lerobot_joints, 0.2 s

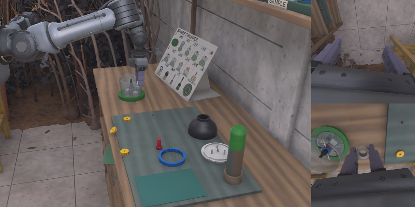R joints -13 109 -3 96 -71 16 -9, 371 -597 129, -1 0 -100, -94 -33 1, 28. L joints 63 -20 -10 40 -1 -106 23, 666 -11 140, 0 0 -100, 0 100 0, 94. Torso joints 733. Base. Camera -1030 -706 716, 89 2 -45, 3 -100 0
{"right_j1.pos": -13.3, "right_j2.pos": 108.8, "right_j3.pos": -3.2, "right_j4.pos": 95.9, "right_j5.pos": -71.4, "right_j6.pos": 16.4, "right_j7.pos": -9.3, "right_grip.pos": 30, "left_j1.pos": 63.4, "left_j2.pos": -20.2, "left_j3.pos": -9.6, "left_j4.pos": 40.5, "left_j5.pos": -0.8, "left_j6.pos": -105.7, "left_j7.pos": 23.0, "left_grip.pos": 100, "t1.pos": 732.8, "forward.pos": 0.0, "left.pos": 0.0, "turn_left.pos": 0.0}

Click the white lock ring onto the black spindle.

{"right_j1.pos": -27.4, "right_j2.pos": 115.4, "right_j3.pos": 6.4, "right_j4.pos": 93.0, "right_j5.pos": -65.5, "right_j6.pos": 21.2, "right_j7.pos": -4.5, "right_grip.pos": 0, "left_j1.pos": 63.4, "left_j2.pos": -20.2, "left_j3.pos": -9.6, "left_j4.pos": 40.5, "left_j5.pos": -0.8, "left_j6.pos": -105.6, "left_j7.pos": 23.0, "left_grip.pos": 100, "t1.pos": 733.5, "forward.pos": 0.0, "left.pos": 0.0, "turn_left.pos": 0.0}
